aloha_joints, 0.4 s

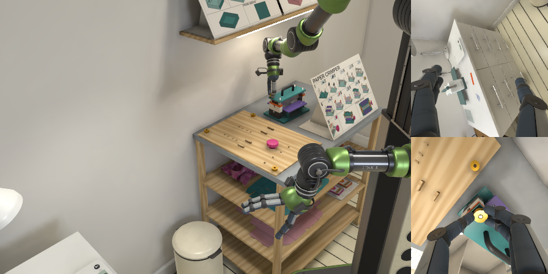R joints 83 38 37 8 -111 14, 155 -740 134, -1 -4 -100, -11 -99 5, 15, tips 0 -16 145, 12 16 146, -12 15 145. L joints -5 -26 121 0 -85 0, 416 190 198, 76 -7 -65, -64 6 -76, 126, tips 0 75 145, 12 -74 147, -12 -74 147. Torso joints 838. Base. Camera 622 999 996, -6 -85 -52, -99 10 -6
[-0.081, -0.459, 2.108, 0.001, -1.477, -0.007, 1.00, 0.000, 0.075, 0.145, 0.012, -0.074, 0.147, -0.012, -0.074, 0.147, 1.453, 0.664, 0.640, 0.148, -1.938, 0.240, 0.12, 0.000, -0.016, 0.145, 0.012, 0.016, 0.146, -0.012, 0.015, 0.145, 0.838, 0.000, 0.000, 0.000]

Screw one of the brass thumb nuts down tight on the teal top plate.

[-0.082, -0.459, 2.107, 0.001, -1.476, -0.006, 1.00, 0.000, 0.075, 0.145, 0.012, -0.074, 0.147, -0.012, -0.074, 0.147, 1.528, 0.516, 0.897, 0.573, -1.734, 1.069, 0.00, 0.000, -0.002, 0.138, 0.012, 0.005, 0.142, -0.012, 0.006, 0.142, 0.838, 0.000, 0.000, 0.000]
